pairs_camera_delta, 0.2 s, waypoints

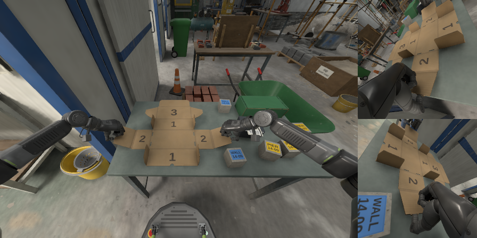R 258 104 657, 1 68 73, -88 -34 33, 11, tips 13 13 108, 19 35 72, 6 43 75, -10 40 66, -21 39 60. L -327 102 659, -1 68 73, -84 39 -37, 11, tips 12 -13 108, 19 -35 72, 6 -44 74, -10 -40 66, -21 -39 59. Base. Head 0 45. Camera 600, 0 -68 -73

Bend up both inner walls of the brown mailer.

R: position x=-87 y=-25 z=-28 rotation rx=-0.1 ry=-0.3 rz=+0.4 grip=-4 thumb thumb_x=+3 thumb_y=+4 thumb_z=-2 index index_x=+0 index_y=+0 index_z=+0 middle middle_x=+0 middle_y=+0 middle_z=+0 ring ring_x=+0 ring_y=+0 ring_z=+0 little little_x=+0 little_y=+0 little_z=-1 | L: position x=+86 y=-24 z=-28 rotation rx=-0.1 ry=+0.0 rz=-0.8 grip=-4 thumb thumb_x=+4 thumb_y=-3 thumb_z=-2 index index_x=+0 index_y=+0 index_z=+0 middle middle_x=+0 middle_y=+0 middle_z=+0 ring ring_x=+0 ring_y=+0 ring_z=+0 little little_x=-1 little_y=+0 little_z=+0 | base forward=+0 left=+0 turn_left=+0.0
